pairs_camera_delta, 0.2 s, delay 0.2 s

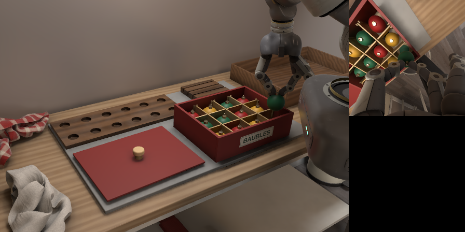R 307 -82 1104, 7 88 47, 97 4 -22, 8, tips 0 -17 176, 30 110 168, 0 15 177, -30 110 168. Base. Camera 628, 3 -87 -49

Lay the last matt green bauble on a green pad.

position x=-1 y=+34 z=+19 grip=-8 thumb thumb_x=+0 thumb_y=+3 thumb_z=-1 index index_x=+0 index_y=+0 index_z=+0 middle middle_x=+0 middle_y=-4 middle_z=-2 ring ring_x=+0 ring_y=+0 ring_z=+0 | base forward=+0 left=+0 turn_left=+0.0
